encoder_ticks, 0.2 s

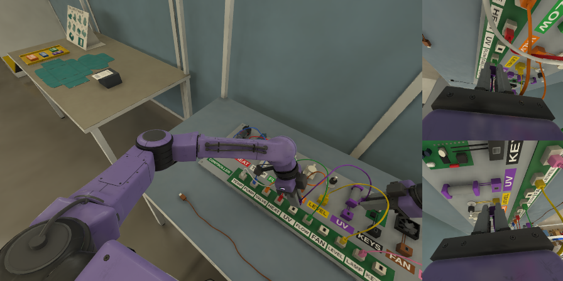R joints 86 57 79 75 -37 -76 -53, 584 -296 113, 7 49 -87, -99 14 0, 15. L joints 73 18 95 85 -67 -75 -16, 489 -89 114, -8 -49 -87, 99 -14 -1, 15. Torso joints 738. Base. Camera 122 35 694, 61 30 -73, 45 -89 0
3032,2693,2941,2903,1625,1182,1450,15,2879,2253,3130,3010,1280,1196,1870,15,738,0,0,2048

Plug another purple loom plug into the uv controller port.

3020,2738,2916,2987,1559,1289,1498,0,2854,2206,3139,2904,1314,1172,1739,0,739,0,0,2048
